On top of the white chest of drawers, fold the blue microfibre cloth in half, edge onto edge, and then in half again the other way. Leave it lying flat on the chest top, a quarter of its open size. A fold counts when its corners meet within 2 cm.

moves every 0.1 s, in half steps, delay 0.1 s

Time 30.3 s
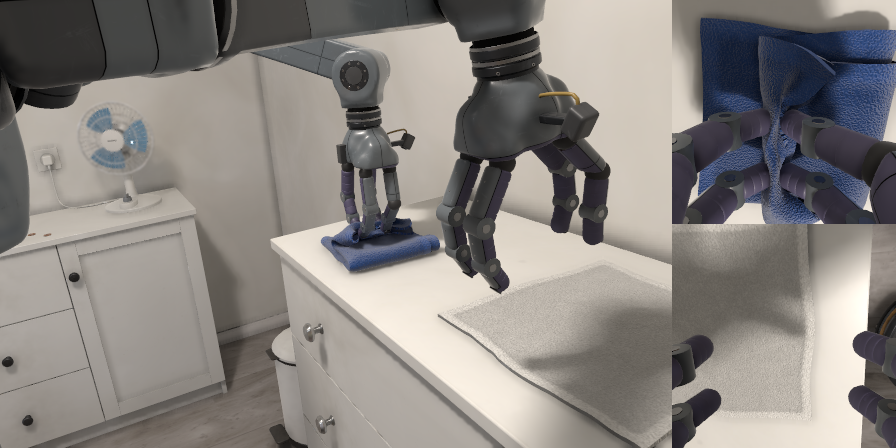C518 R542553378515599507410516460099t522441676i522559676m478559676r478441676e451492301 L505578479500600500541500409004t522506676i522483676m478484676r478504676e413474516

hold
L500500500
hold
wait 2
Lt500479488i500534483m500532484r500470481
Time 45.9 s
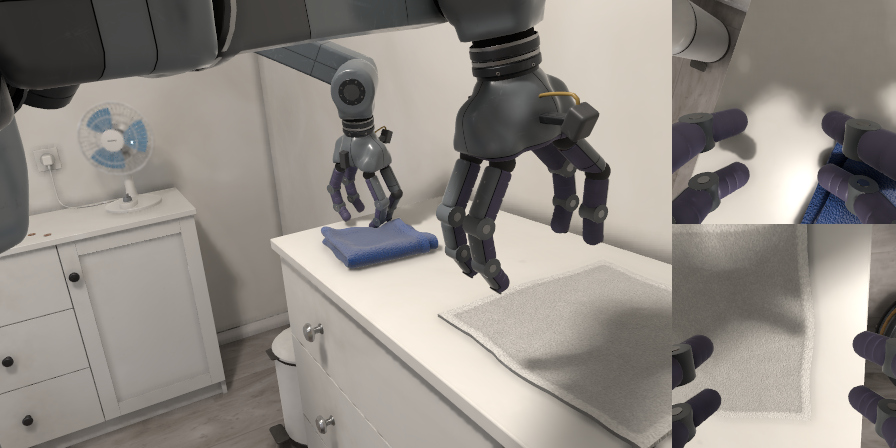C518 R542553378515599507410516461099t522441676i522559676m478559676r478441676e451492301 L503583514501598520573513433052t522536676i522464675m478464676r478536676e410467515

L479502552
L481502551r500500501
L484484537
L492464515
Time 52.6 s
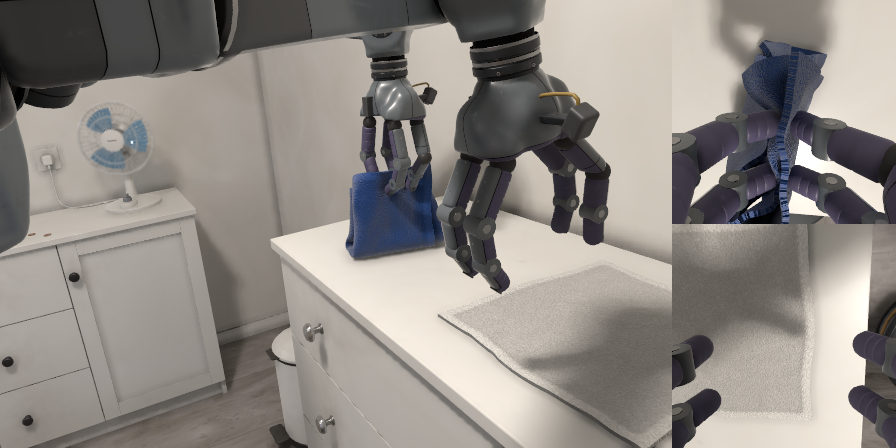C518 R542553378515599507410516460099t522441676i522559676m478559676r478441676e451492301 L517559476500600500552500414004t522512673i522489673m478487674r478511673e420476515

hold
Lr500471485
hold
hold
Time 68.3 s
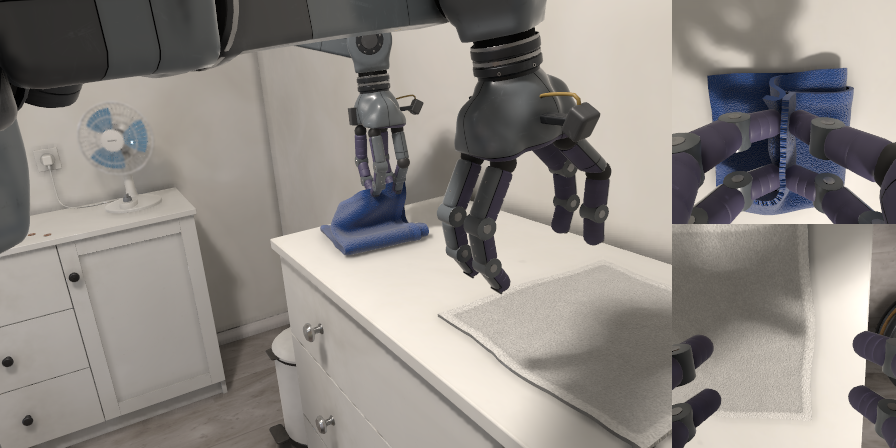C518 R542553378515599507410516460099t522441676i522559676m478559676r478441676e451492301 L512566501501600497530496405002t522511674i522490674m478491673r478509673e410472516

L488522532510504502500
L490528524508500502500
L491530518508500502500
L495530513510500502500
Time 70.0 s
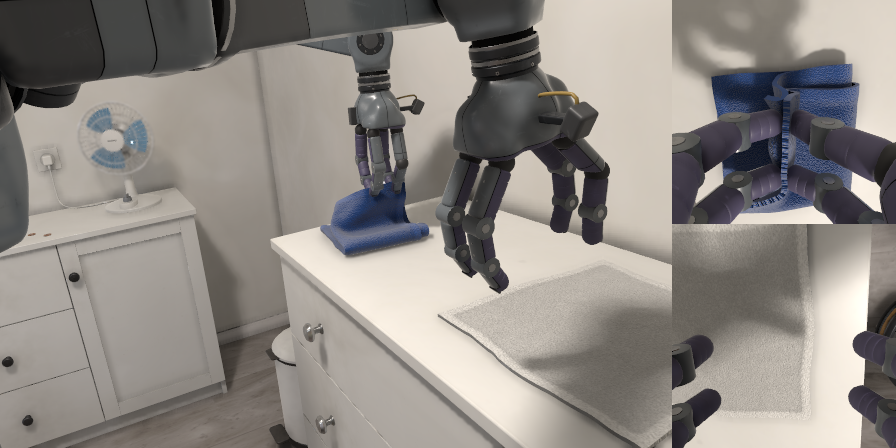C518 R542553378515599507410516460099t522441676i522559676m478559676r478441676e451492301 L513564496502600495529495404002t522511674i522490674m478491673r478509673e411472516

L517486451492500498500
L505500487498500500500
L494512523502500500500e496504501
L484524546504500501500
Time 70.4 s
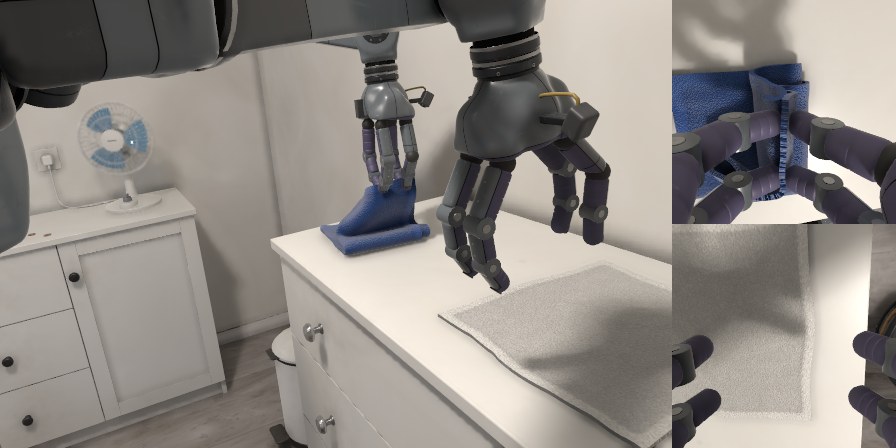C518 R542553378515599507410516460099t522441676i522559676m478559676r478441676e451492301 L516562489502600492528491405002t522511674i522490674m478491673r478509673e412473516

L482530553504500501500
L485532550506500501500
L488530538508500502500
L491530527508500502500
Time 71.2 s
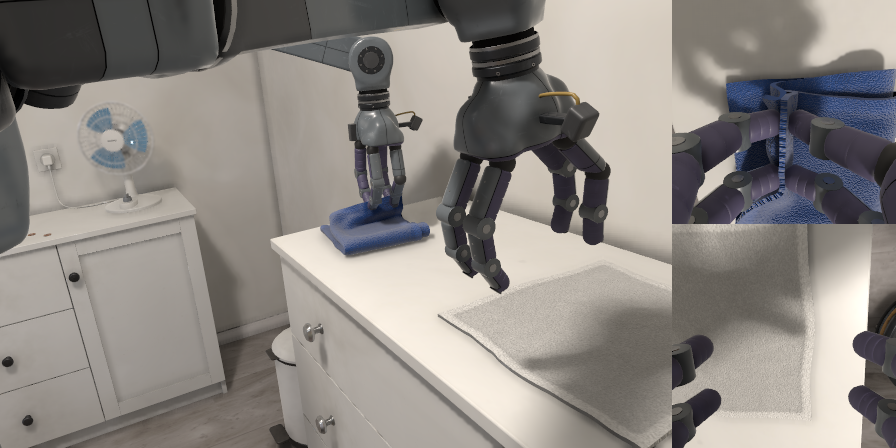C518 R542553378515599507410516460099t522441676i522559676m478559676r478441676e451492301 L511575505499600502529502404002t522511674i522490674m478491673r478509673e413473516

hold
hold
hold
L503476486498500500500
L507452473496500499500
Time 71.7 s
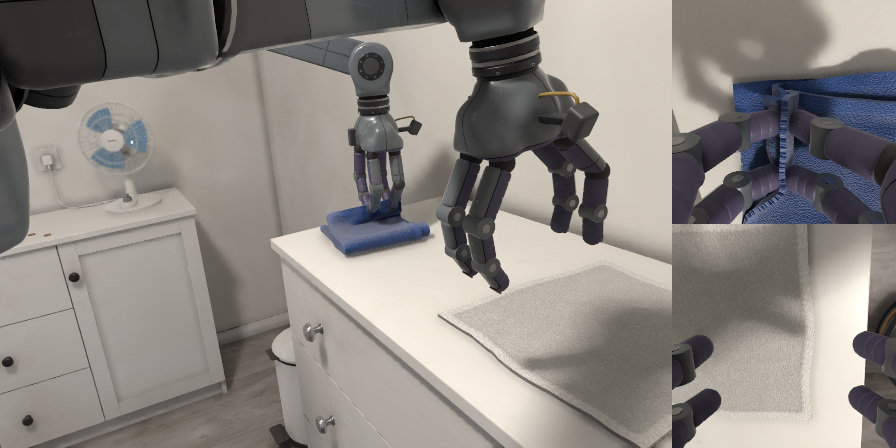C518 R542553378515599507410516460099t522441676i522559676m478559676r478441676e451492301 L511575505499600503529503404002t522511674i522490674m478490673r478509673e412472516

L509440463494500499500
L514440454490500498500
L519444443490498498500e503512503
L522450436490498498500
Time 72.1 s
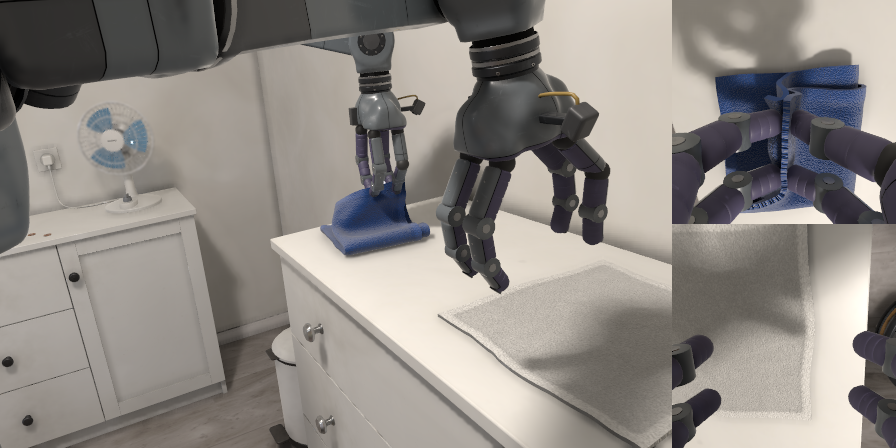C518 R542553378515599507410516460099t522441676i522559676m478559676r478441676e451492301 L513562496501600497529497404002t522511674i522490674m478491673r478509673e412473516

L523464434490498498500
L522478436
L521488435496500499500
L520492439494500499500
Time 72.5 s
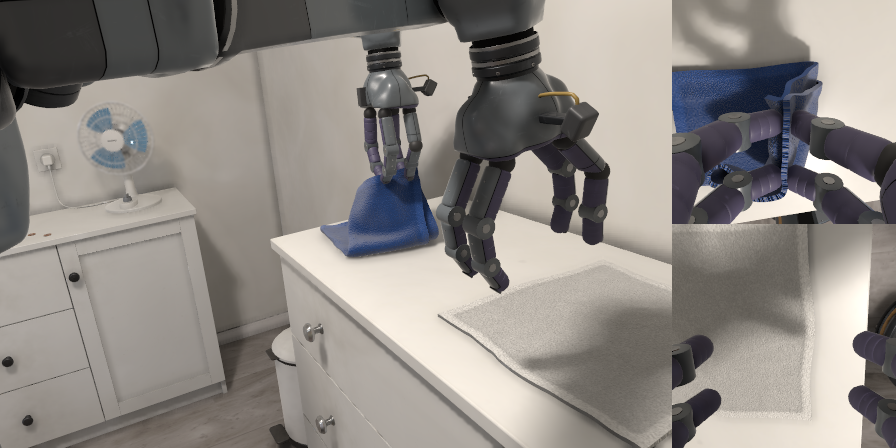C518 R542553378515599507410516460099t522441676i522559676m478559676r478441676e451492301 L519555482502600492530492405002t522511674i522490674m478491673r478509673e417476516

L511496464
L503498488
hold
hold
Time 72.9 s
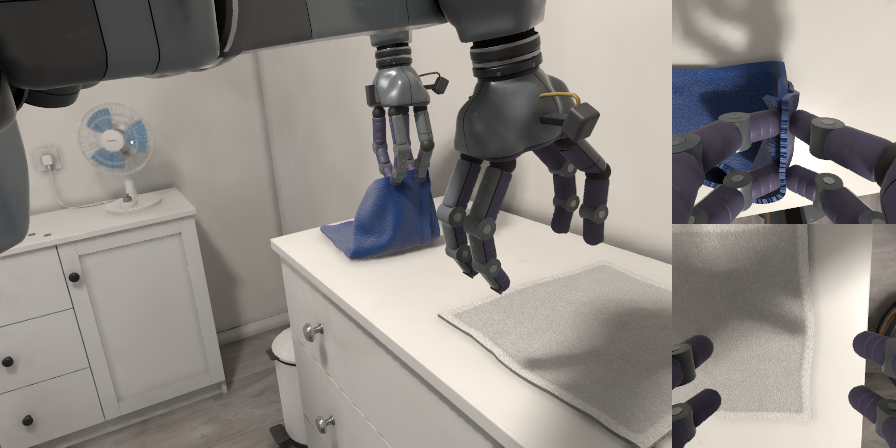C518 R542553378515599507410516460099t522441676i522559676m478559676r478441676e451492301 L521555475503599490531490405002t522511674i522490674m478491673r478509673e419478516

hold
hold
hold
L489502528502502500500
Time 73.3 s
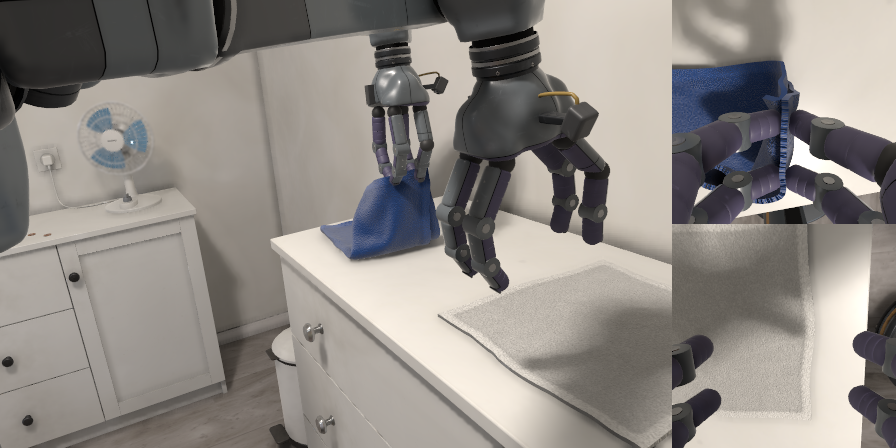C518 R542553378515599507410516460099t522441676i522559676m478559676r478441676e451492301 L521555475503599490530490405002t522511674i522490674m478491673r478509673e419478516

L480506557504504501500
L475510566504502501500
L479516561504502501500
L482530553504502501500
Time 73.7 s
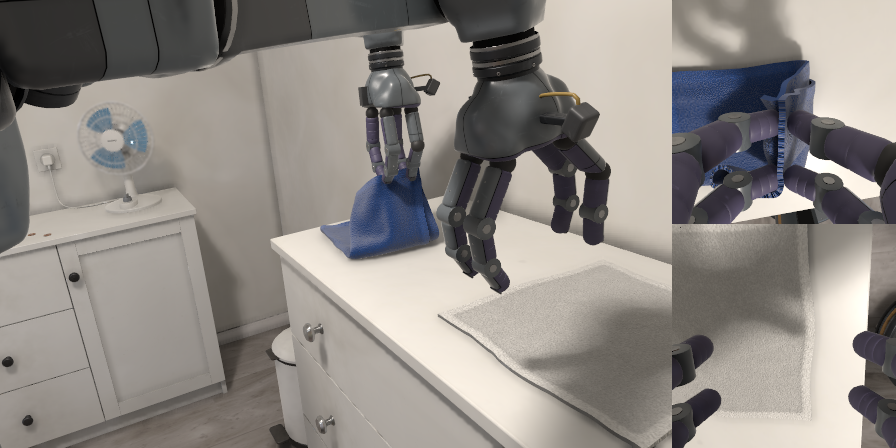C518 R542553378515599507410516460099t522441676i522559676m478559676r478441676e451492301 L517557486502600492529492405002t522511674i522490674m478491673r478509673e413473516

L486540546504500501500
L487544542506500501500
L486542540506500501500
L485536533506500501500
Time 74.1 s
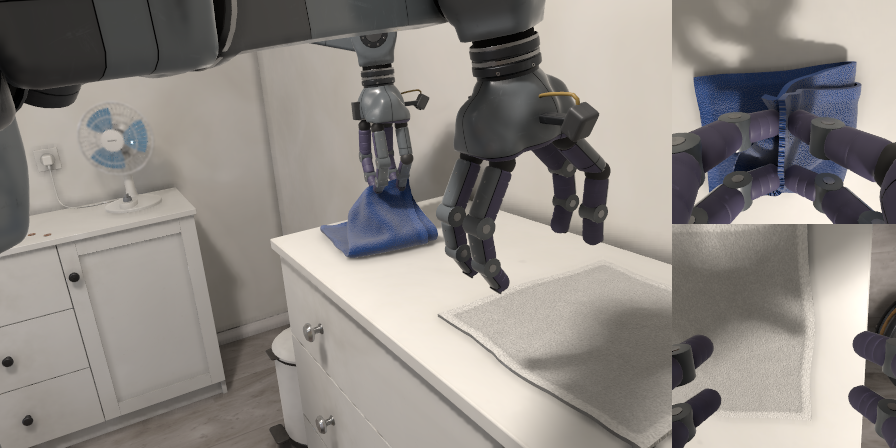C518 R542553378515599507410516460099t522441676i522559676m478559676r478441676e451492301 L514566497501600496528496404002t522511674i522490674m478491673r478509673e412472516

L488530530506500501500e498506501
L489528526506500501500
L493524521506500501500
L494522517508500502500
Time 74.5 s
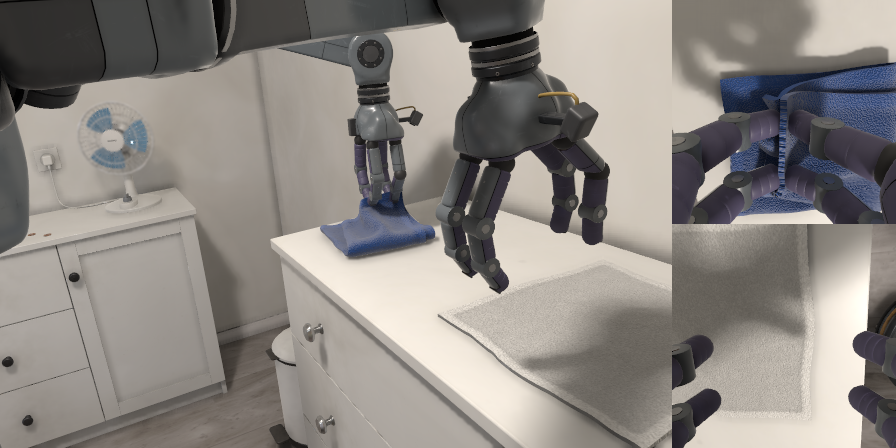C518 R542553378515599507410516460099t522441676i522559676m478559676r478441676e451492301 L511572503500600500529500404002t522511674i522490674m478491673r478509673e412473516

L495516513
L496508507504500501500
L497502503
hold
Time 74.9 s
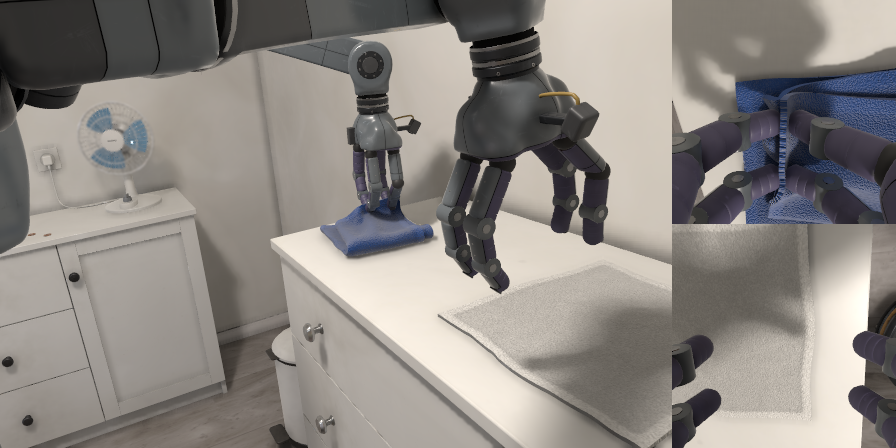C518 R542553378515599507410516460099t522441676i522559676m478559676r478441676e451492301 L510576506498600503529503404002t522511674i522490674m478490673r478509673e412473516

hold
hold
L503494497495500511500
L506488491490500522500
L509488490489500528500
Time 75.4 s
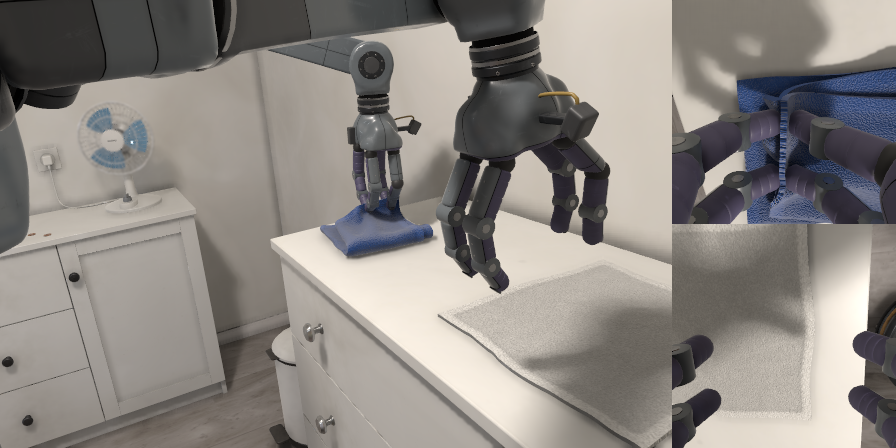C518 R542553378515599507410516460099t522441676i522559676m478559676r478441676e451492301 L510574506493600501528503404002t522511674i522490674m478490673r478509673e416476516

L509490490490500531500
L507490489489500528500
L505490489489500526500
L502492492494500517500
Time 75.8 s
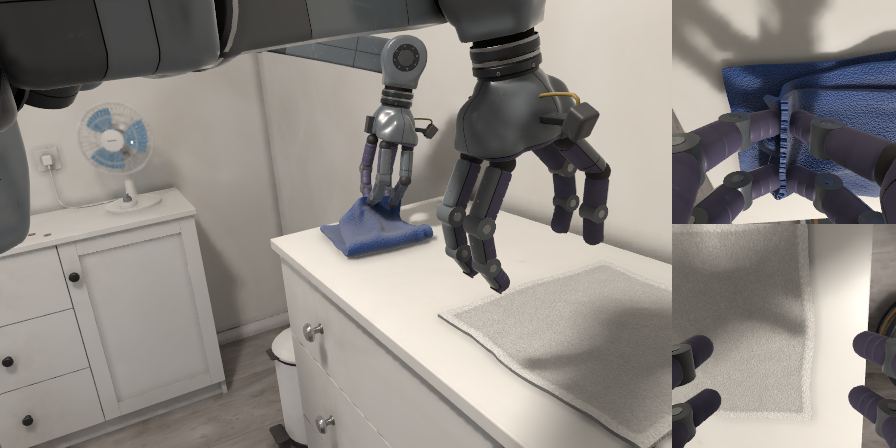C518 R542553378515599507410516460099t522441676i522559676m478559676r478441676e451492301 L511572503472596492528500404002t522511674i522490674m478491673r478509673e428485515

hold
L498498500
hold
hold
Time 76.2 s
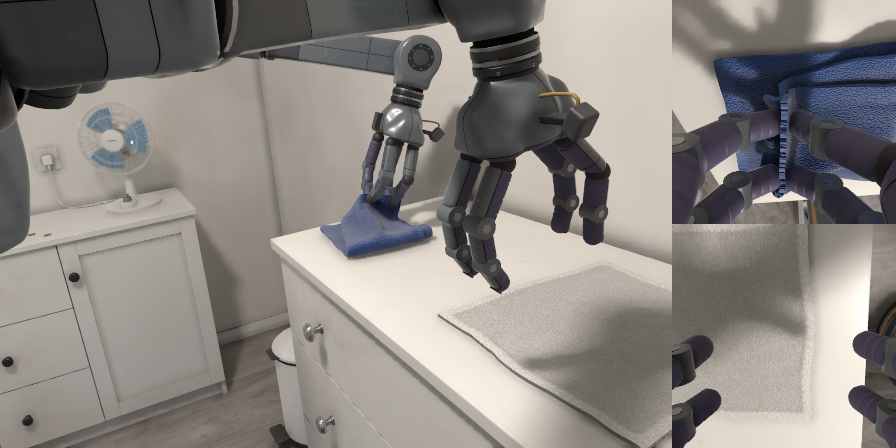C518 R542553378515599507410516460099t522441676i522559676m478559676r478441676e451492301 L511571502467594490528500404002t522511674i522490674m478491673r478509673e429486514

hold
L501484486500500492500
L502466469502500484500
L500458461501500480500
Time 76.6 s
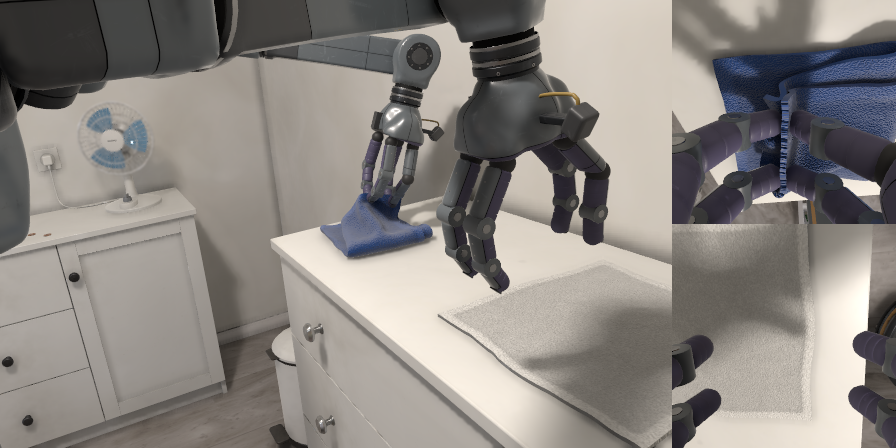C518 R543553378515599507410516460099t522441676i522559676m478559676r478441676e451492301 L512569501471595490528499404002t522511674i522490674m478491673r478509673e426483515

L496460458501498480500
L491462454501496480500
L487462451502494478500
L484470450502492478500
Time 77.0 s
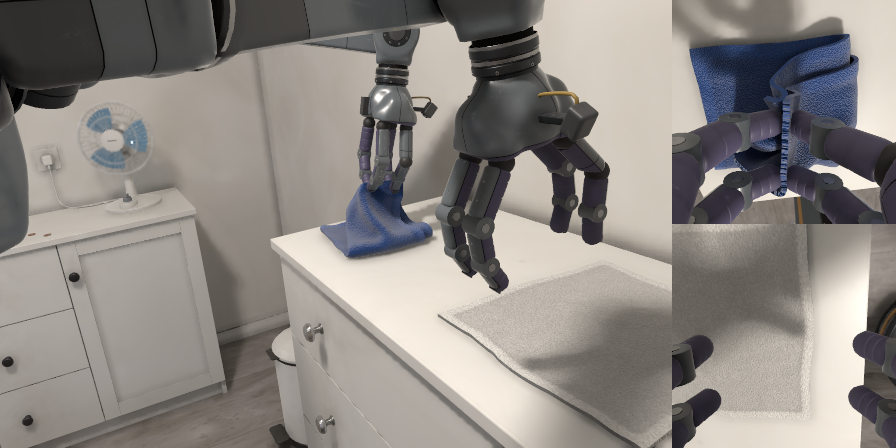C518 R542553378515599507410516460099t522441676i522559676m478559676r478441676e451492301 L511561491487599492530496405002t522511674i522490674m478491673r478509673e416475516

L479478451501490480500e446474501
L471490458500490484500
L467498467501490490500
L478502482501492496500
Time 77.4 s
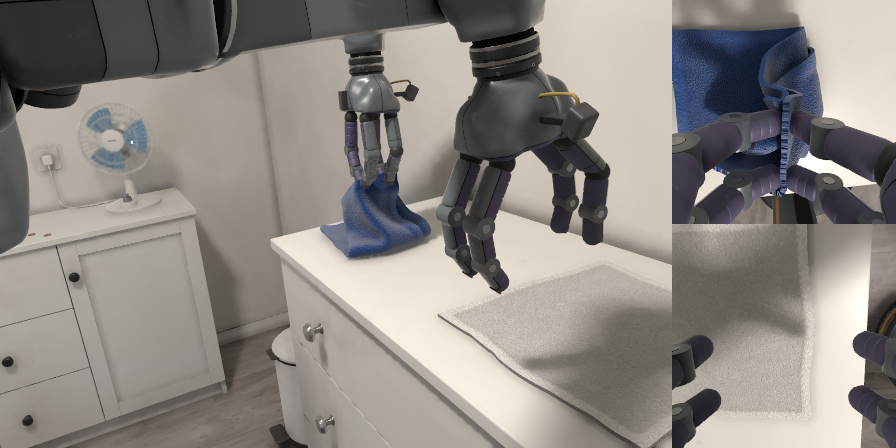C518 R542553378515599507410516460099t522441676i522559676m478559676r478441676e451492301 L506557481502600493536493407002t522511674i522490674m478491673r478509673e405469516

L493502494
hold
hold
hold
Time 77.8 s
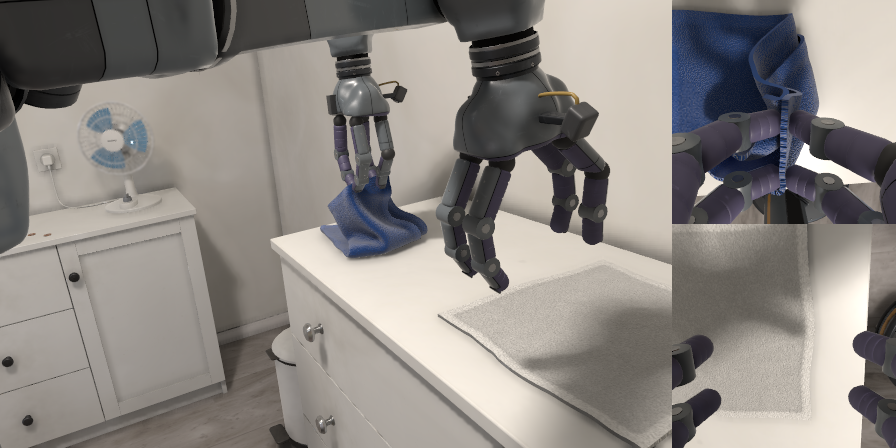C518 R542553378515599507410516460099t522441676i522559676m478559676r478441676e451492301 L505557480503600494538493408002t522511674i522490674m478491673r478509673e404468515

hold
hold
hold
hold
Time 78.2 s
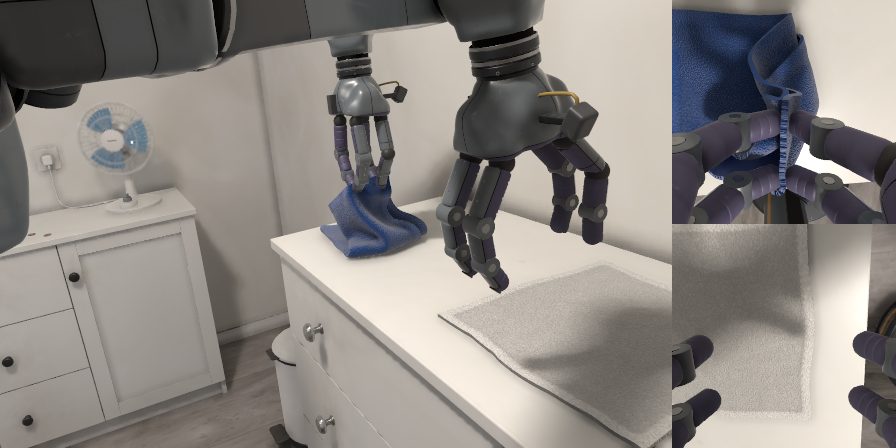C518 R542553378515599507410516460099t522441676i522559676m478559676r478441676e451492301 L504557480502600494538493408002t522511674i522490674m478491673r478509673e404468515

hold
hold
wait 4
L509502488
L520504476
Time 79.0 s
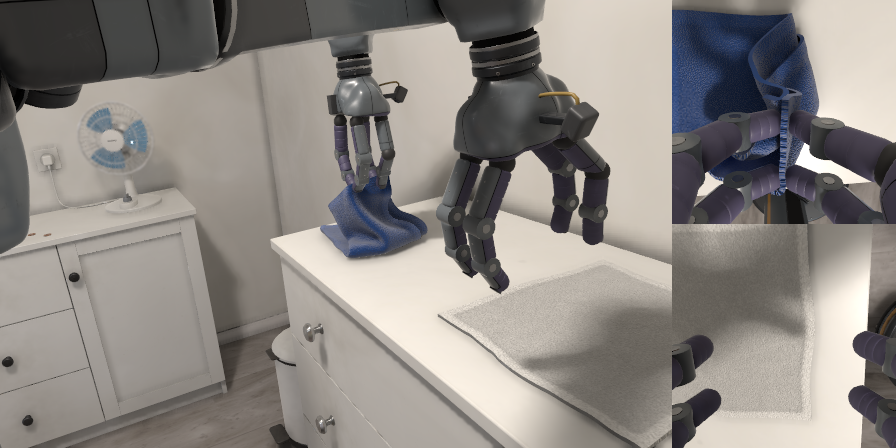C518 R542553378515599507410516460099t522441676i522559676m478559676r478441676e451492301 L505557480502600494538493408002t522511674i522490674m478491673r478509673e405469516

L524506471
L523508475
L515504483
hold
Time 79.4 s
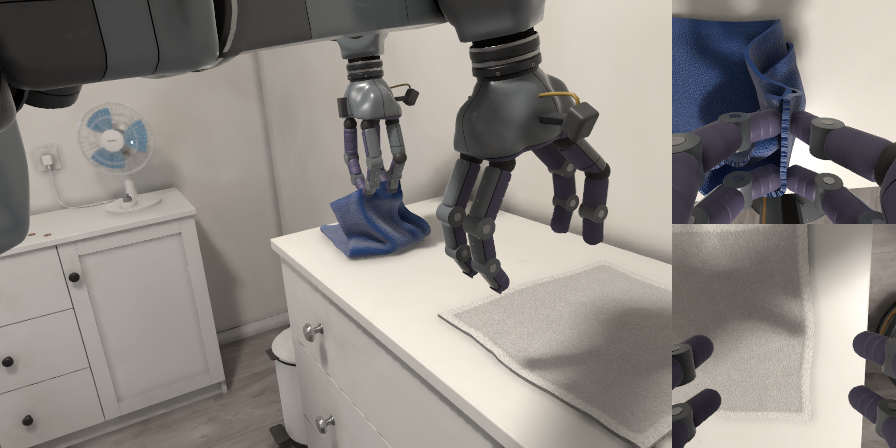C518 R542553378515599507410516460099t522441676i522559676m478559676r478441676e451492301 L510559474502600494538493408002t522511674i522490674m478491673r478509673e412472516

hold
hold
hold
hold
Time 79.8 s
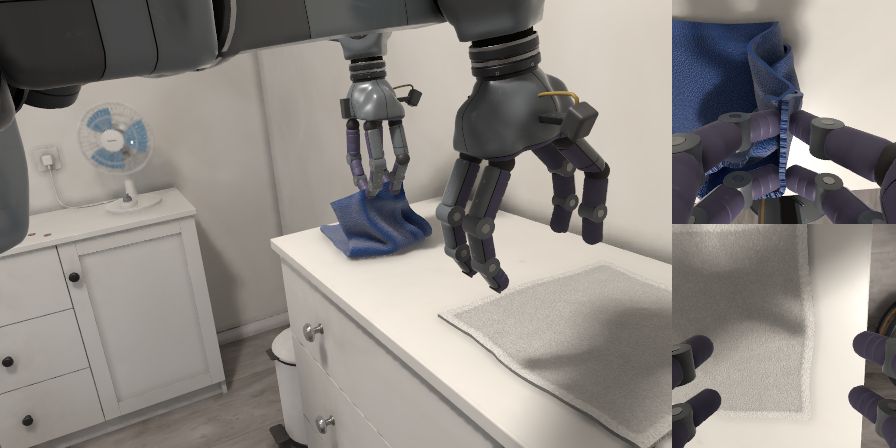C518 R542553378515599507410516460099t522441676i522559676m478559676r478441676e451492301 L510559474502600494538493408002t522511674i522490674m478491673r478509673e411472516

hold
hold
L497500503
L491506520502500500500
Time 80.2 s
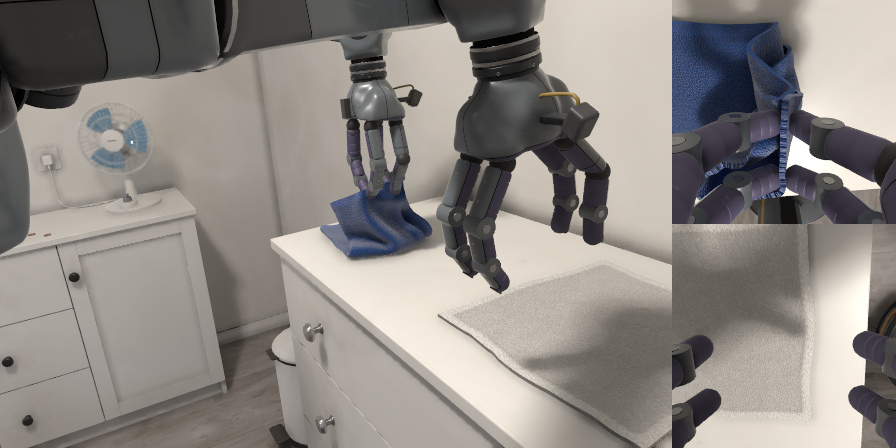C518 R542553378515599507410516460099t522441676i522559676m478559676r478441676e451492301 L510559474502600494538493408002t522511674i522490674m478491673r478509673e411472516

L484512537504500501500
L482518545504500501500
L484518548504502501500
L486522546505502503500
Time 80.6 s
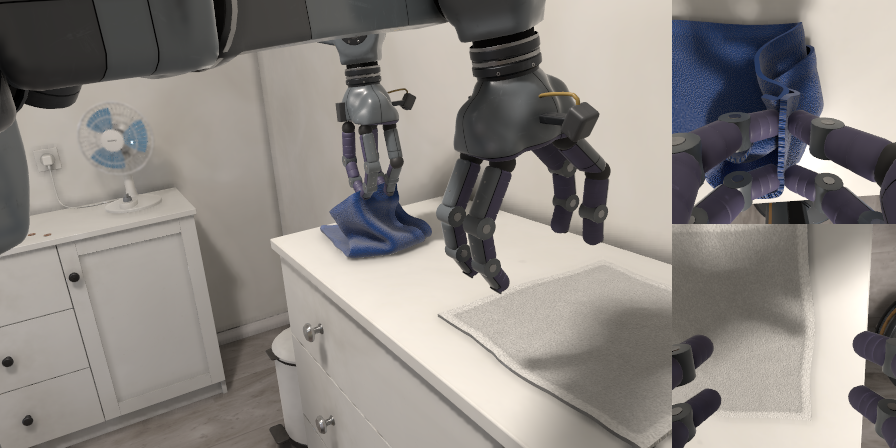C518 R542553378515599507410516460099t522441676i522559676m478559676r478441676e451492301 L507562482502600496538496408002t522511674i522490674m478491673r478509673e407469516

L489524543505502503500
L492526541504504501500
L495522538504504501500
L497514522
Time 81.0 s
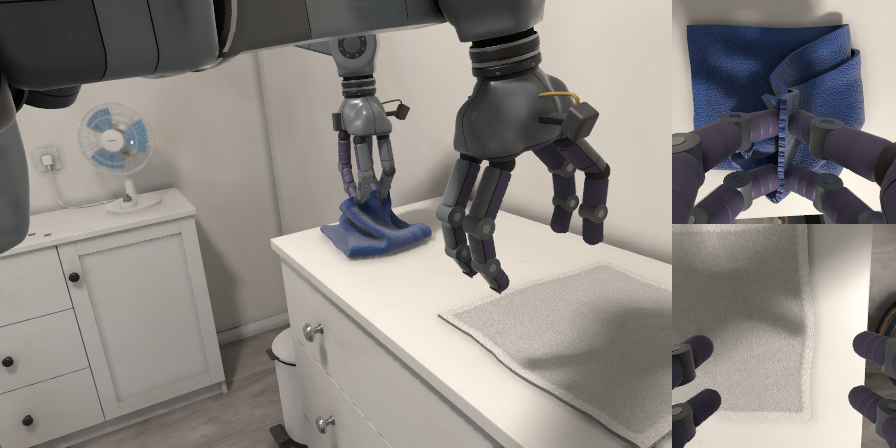C518 R542553378515599507410516460099t522441676i522559676m478559676r478441676e451492301 L504567492500600499536499407002t522511674i522490674m478491673r478509673e406468515

L499504506
hold
hold
hold
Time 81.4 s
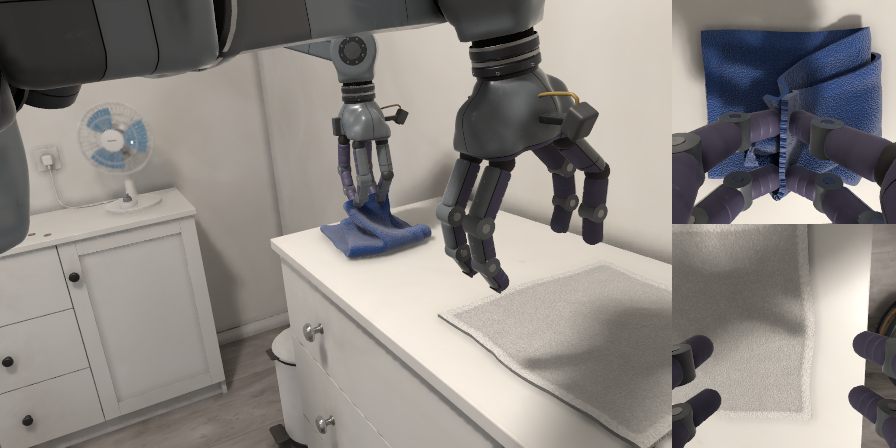C518 R542553378515599507410516460099t522441676i522559676m478559676r478441676e451492301 L504569494500600500535500407002t522511674i522490674m478491673r478509673e406468515

L507502514500504500500e503510503
L514506528500506500500e505512503
L516508533500506500500e508510502
L513510530500504500500
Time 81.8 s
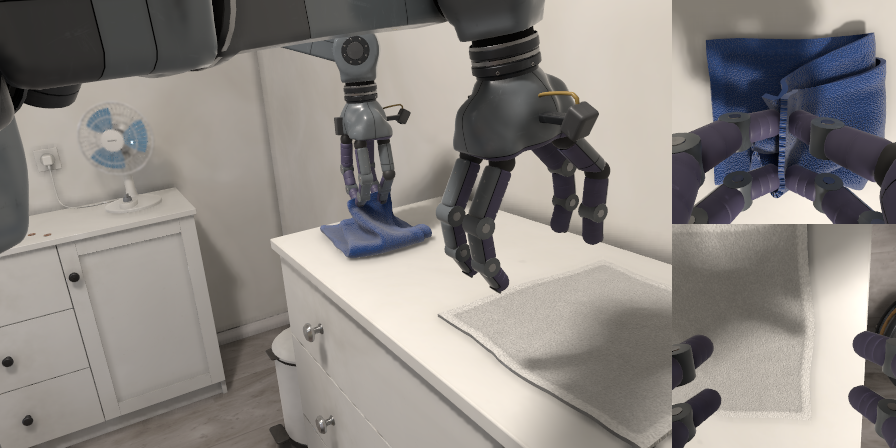C518 R542553378515599507410516460099t522441676i522559676m478559676r478441676e451492301 L506569497499600500533500405002t522511674i522490674m478491673r478509673e408470516

L512512528500504498500
L508514525500504498500
L507514522500504500500
L505514520500504500500
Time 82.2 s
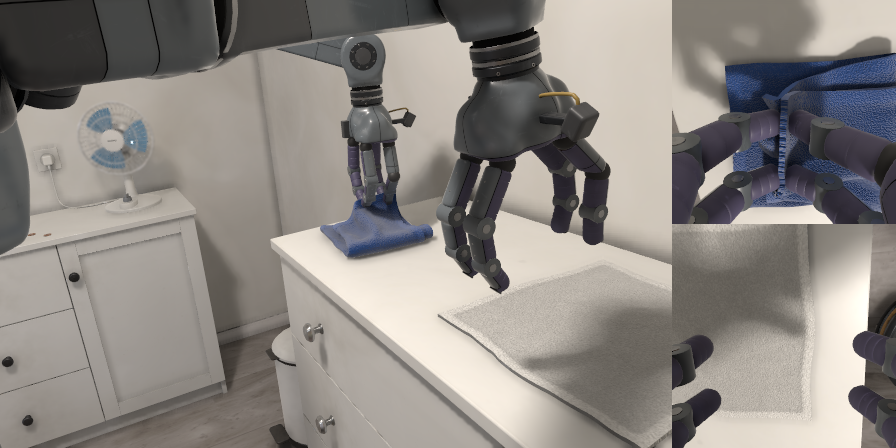C518 R542553378515599507410516460099t522441676i522559676m478559676r478441676e451492301 L509572504500600500530500405002t522511674i522490674m478491673r478509673e410472516

L503510511
hold
hold
hold
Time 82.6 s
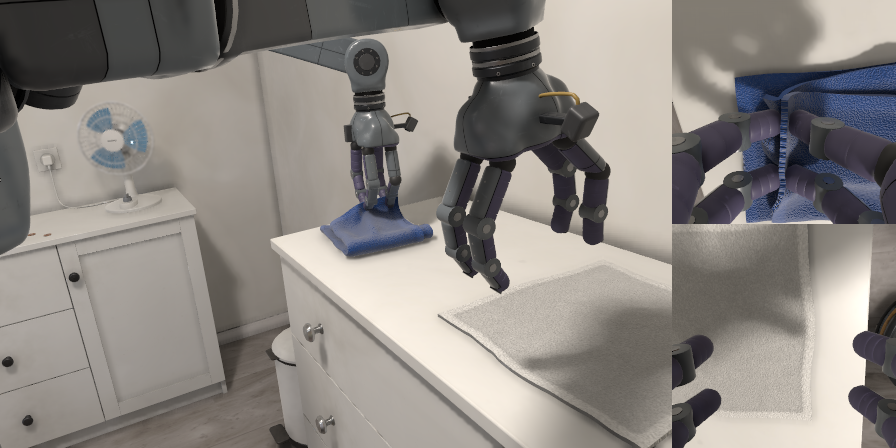C518 R542553378515599507410516460099t522441676i522559676m478559676r478441676e451492301 L509574506500600500528500404002t522511674i522490674m478491673r478509673e410472516

hold
L499500504500504500500
L498504510500508500500
L497504512500510500500
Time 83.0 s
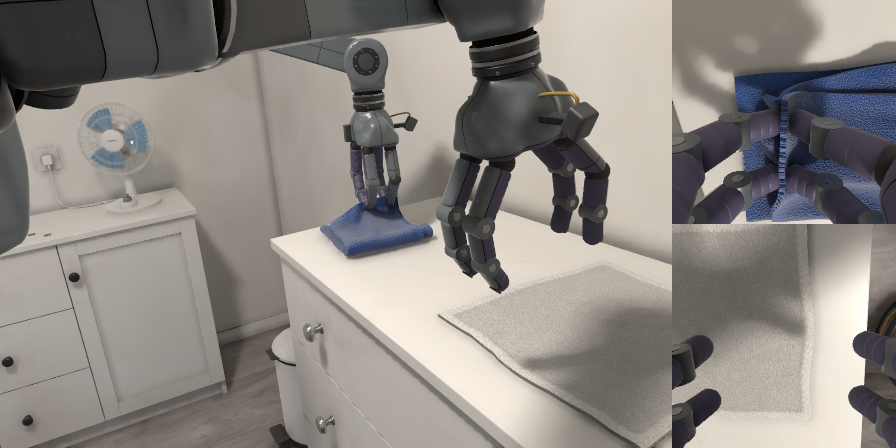C518 R542553378515599507410516460099t522441676i522559676m478559676r478441676e451492301 L509574506500600500526500404002t522511674i522490674m478491673r478509673e410472516

L498502510500508500500
L497502505
L498500501502502500500
hold
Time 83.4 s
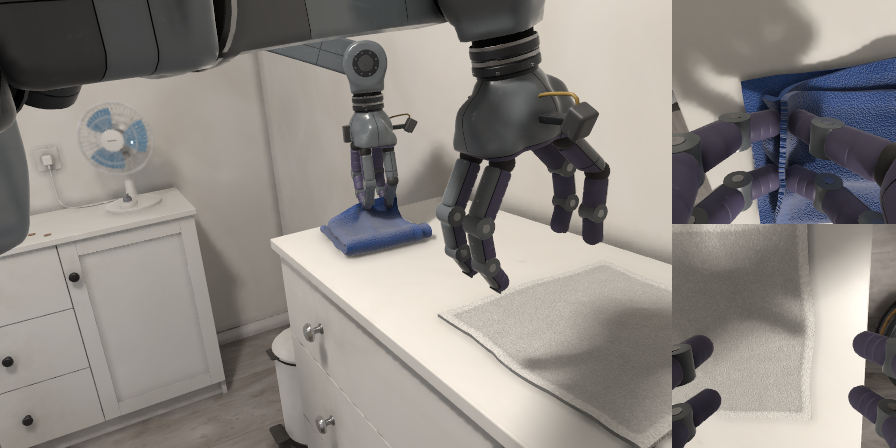C518 R542553378515599507410516460099t522441676i522559676m478559676r478441676e451492301 L509575508500600500522500402002t522511674i522490674m478491673r478509673e410472516

hold
L500500500
L500502500
L500506502504500501500
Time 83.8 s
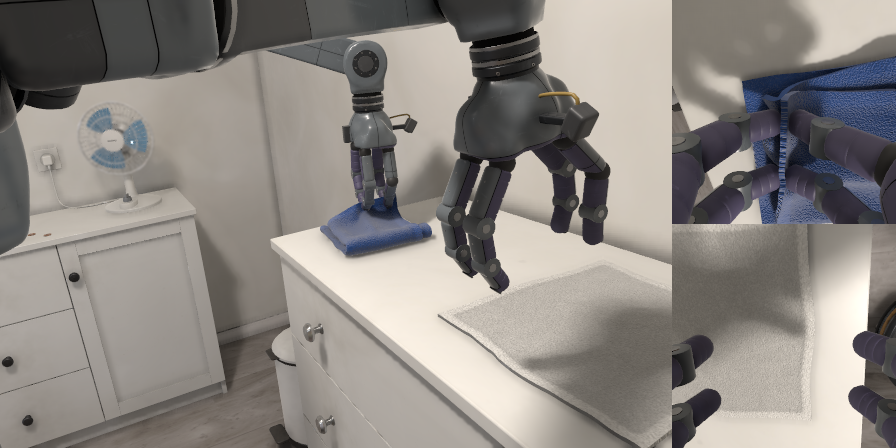C518 R542553378515599507410516460099t522441676i522559676m478559676r478441676e451492301 L509575508500600500522501402002t522511674i522490674m478491673r478509673e410472516

L499512506510500502500
L497514503512500501500
L498516501512500501500
L498516501512500503500
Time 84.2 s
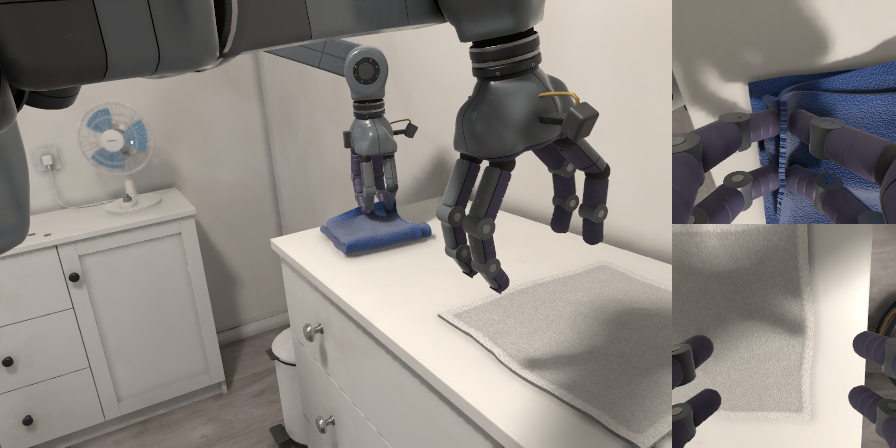C518 R542553378515599507410516460099t522441676i522559676m478559676r478441676e451492301 L508578509498600508522509403002t522511674i522490674m478491673r478509673e412472516

L500514502512500503500
L500508500
L500502500
hold
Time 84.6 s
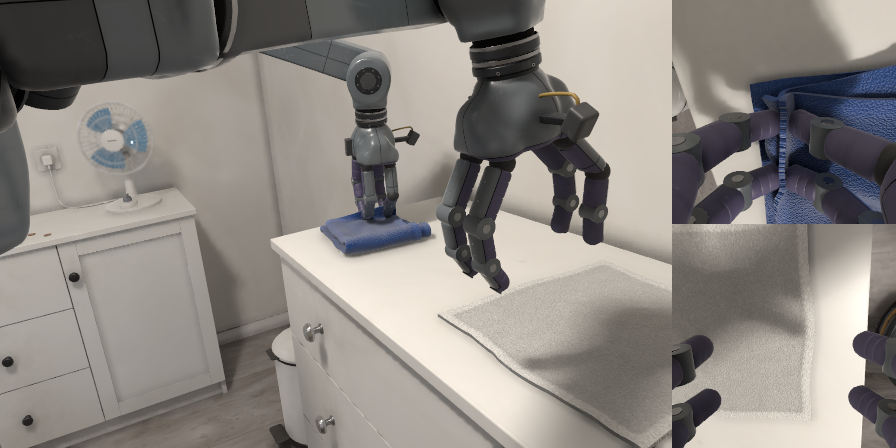C518 R542553378515599507410516460099t522441676i522559676m478559676r478441676e451492301 L508580510497599513522514403002t522511674i522490674m478490673r478509673e414473516

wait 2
Li500530483m500528485r500472485
L500498502t500491494i500517490m500515492r500485492
Lt500510500i500493499m500492500r500508500
L498496501t500522501i500478501m500477502r500523502
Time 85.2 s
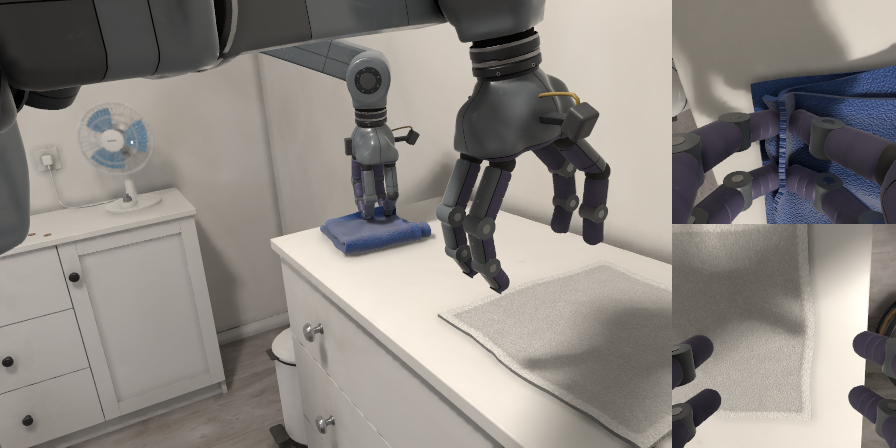C518 R542553378515599507410516460099t522441676i522559676m478559676r478441676e451492301 L508580510497599513522514403003t522512673i522490674m478490673r478510673e414473516

L497496503t500523503i500474503m500474503r500526503
L499496504t500516502m500480503
L499496504t500505501i500491501m500492501r500509501
L499496504i500499500m500499500
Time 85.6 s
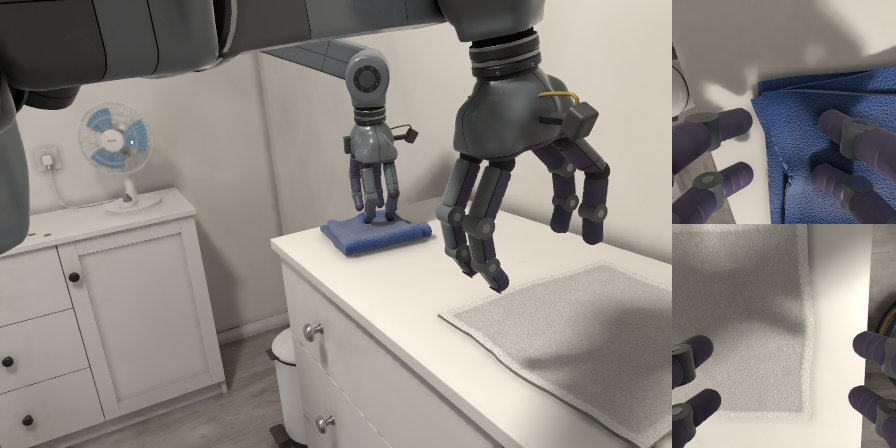C518 R542553378515599507410516460099t522441676i522559676m478559676r478441676e451492301 L508579511497599513522514403050t522534676i522466676m478466676r478534676e413472516

L499498506
L499498506
L498498508
L498498508r500499500
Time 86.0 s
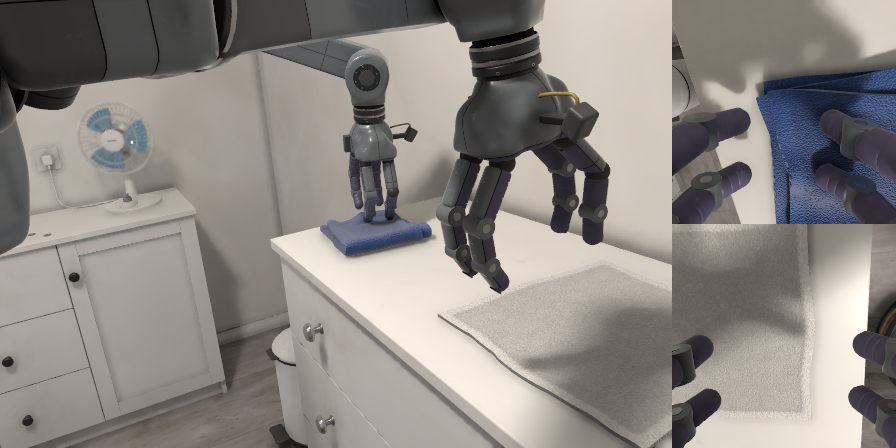C518 R542553378515599507410516460099t522441676i522559676m478559676r478441676e451492301 L507579512497599513522514403049t522534676i522466676m478466676r478534676e413472516

L498498508
L499498506
L499498506
L498498508
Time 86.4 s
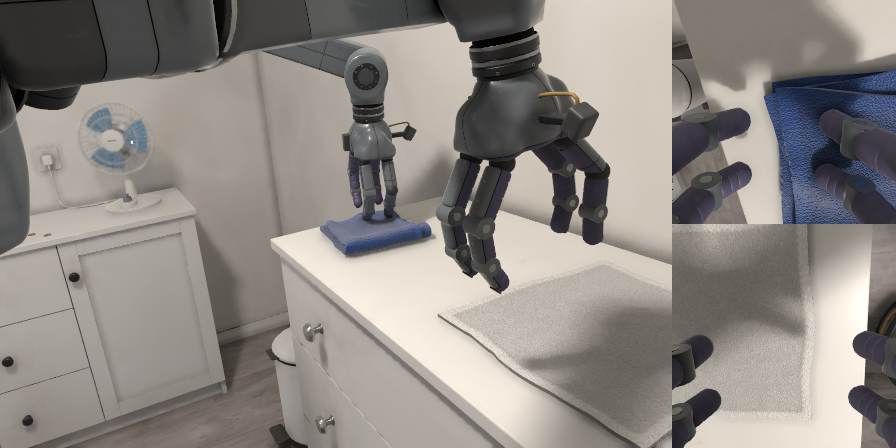C518 R542553378515599507410516460099t522441676i522559676m478559676r478441676e451492301 L507579514497599513522514403049t522534676i522466676m478466676r478534676e412471516

L496500507
L496498507t500501500i500498500m500498500r500502500
L497490514498500500500
L495480519492500498500t500503500i500496500m500496500r500504500
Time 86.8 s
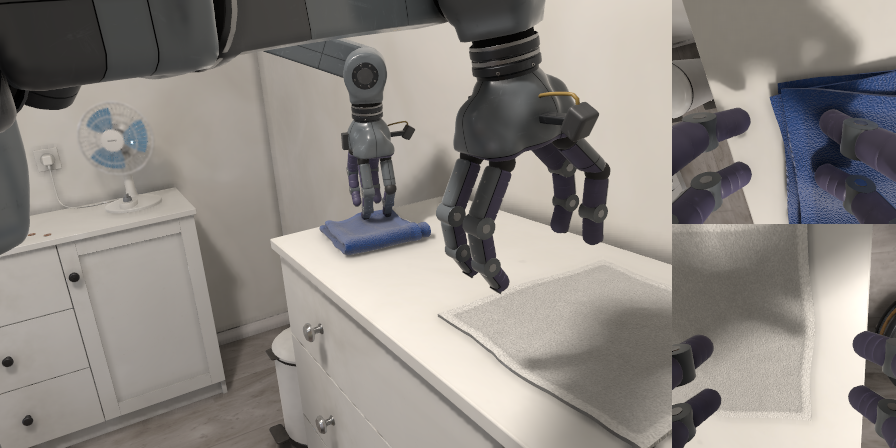C518 R542553378515599507410516460099t522441676i522559676m478559676r478441676e451492301 L507578516497599513522513403050t522535676i522465676m478465676r478535676e411471516

L496466517483500496500
L497458512478500497500m500498500
L499472506484500496500
L500492502494500499500
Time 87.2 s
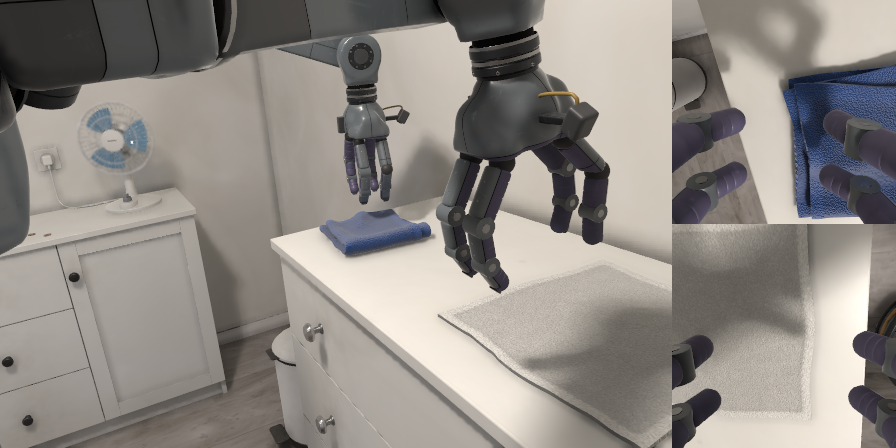C518 R542553378515599507410516460099t522441676i522559676m478559676r478441676e451492301 L506571519500600500522500402055t522537676i522462676m478462676r478538676e406469516

hold
L500500498
L499502498
L498520500e503510503
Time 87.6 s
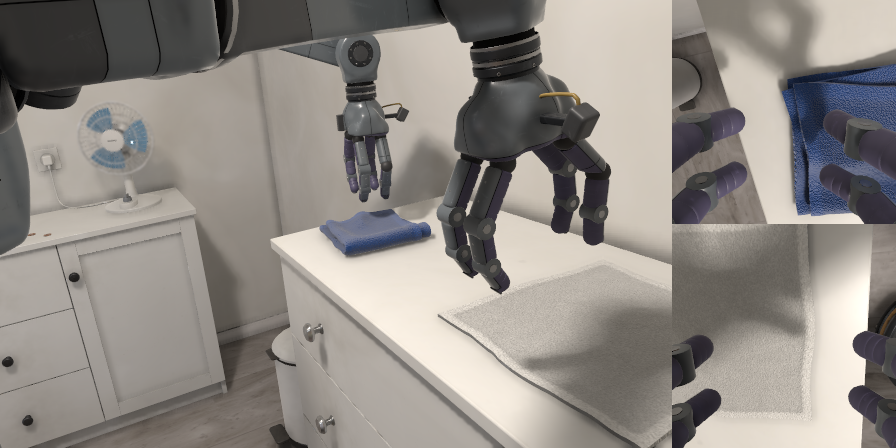C518 R542553378515599507410516461099t522441676i522559676m478559676r478441676e451492301 L506571519500600500522500402056t522537676i522462676m478462676r478538676e406469516

L496540499e509516504
L494542499
L492532498
L487518495
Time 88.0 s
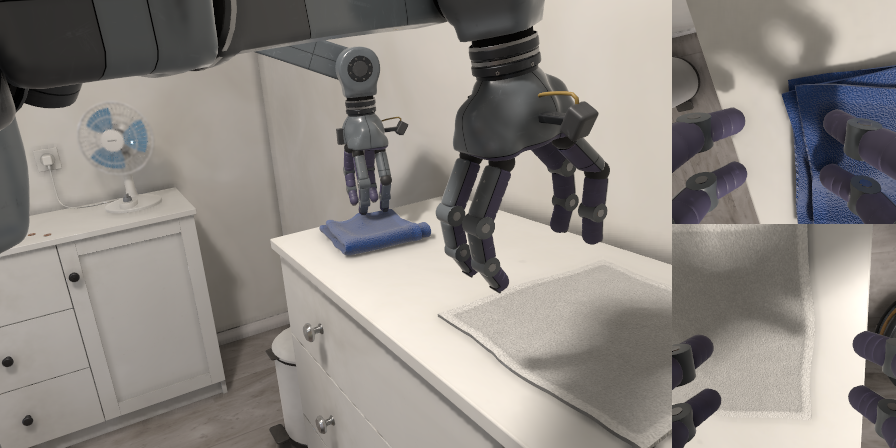C518 R542553378515599507410516460099t522441676i522559676m478559676r478441676e451492301 L505579518500600500522500402056t522537676i522462676m478462676r478538676e407472516

L479506493
L469500492
L462498488
L459498490
